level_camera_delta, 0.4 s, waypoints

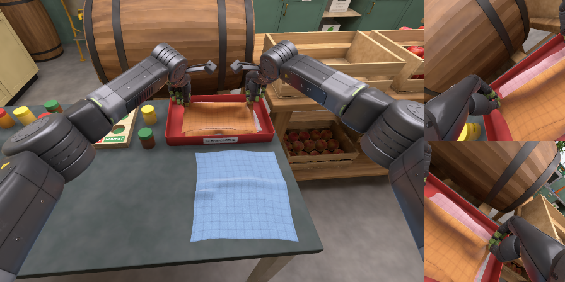R 134 436 602, -3 100 -1, -12 0 99, 0, tips 15 39 123, 18 53 125, 4 54 125, -12 48 122, -27 50 110. L -85 436 588, 3 100 0, 2 0 -100, 0, tips 16 -44 125, 21 -55 127, 2 -48 126, -13 -47 122, -28 -49 109. Base. Head -3 42. Camera 512, 0 73 68, 100 0 0

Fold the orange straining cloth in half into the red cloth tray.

R500483493t505528486i501483493m500492496r500500500l500500500 L500482495500500500500t503467483i499524489m503508495r500499500l500499500 B500500500
